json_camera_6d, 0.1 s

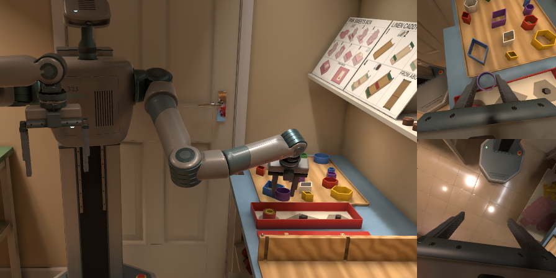R -391 77 1118, -4 95 30, 95 -6 32, 128. L 264 187 1525, 1 67 74, 100 5 -6, 54. Base. Camera 694, 4 -95 -30
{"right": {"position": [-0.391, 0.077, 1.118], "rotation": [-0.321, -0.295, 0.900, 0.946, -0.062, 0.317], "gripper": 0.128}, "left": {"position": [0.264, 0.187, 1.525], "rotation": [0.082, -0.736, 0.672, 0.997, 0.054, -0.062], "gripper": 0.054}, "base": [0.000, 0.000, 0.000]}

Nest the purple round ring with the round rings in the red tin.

{"right": {"position": [-0.391, 0.077, 1.118], "rotation": [-0.321, -0.294, 0.900, 0.946, -0.063, 0.317], "gripper": 0.128}, "left": {"position": [0.226, 0.204, 1.472], "rotation": [0.048, -0.739, 0.672, 0.999, 0.043, -0.024], "gripper": 0.045}, "base": [0.000, 0.000, 0.000]}
